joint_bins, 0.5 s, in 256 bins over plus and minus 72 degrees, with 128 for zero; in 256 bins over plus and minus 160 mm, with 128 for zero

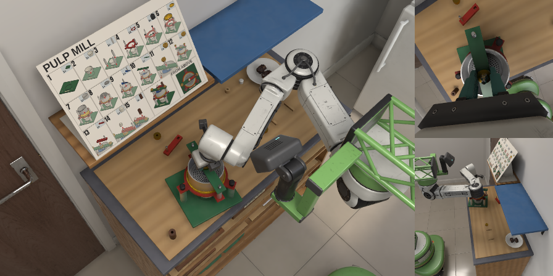R joints 26 99 -90 135 84 -92 -55, 723 201 203, 25 -7 -97, -28 -96 0, 29. Torso joints 400. Base. Camera 259 621 1359, 39 -36 -85, -67 -74 0

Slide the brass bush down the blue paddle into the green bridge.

128 128 128 128 128 128 128 112 128 128 128 128
